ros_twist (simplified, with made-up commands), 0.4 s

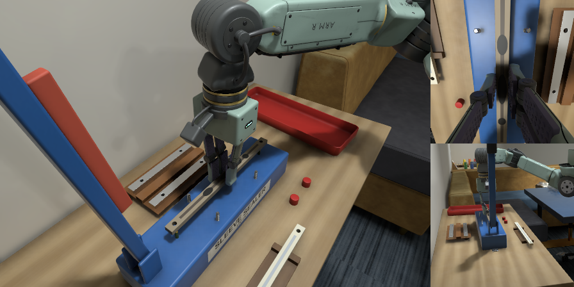R 652 171 106, 0 0 -100, 99 16 0, 15. Base. Camera 394 417 461, 58 -51 -63, -67 -74 -2

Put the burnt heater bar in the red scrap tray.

twist: {linear: {x: 0.025, y: -0.090, z: 0.042}, angular: {x: 0.00, y: 0.00, z: -0.71}}
gripper: {position: 0.008}
cmd_vel: {linear: {x: 0.000, y: 0.000}, angular: {z: 0.000}}
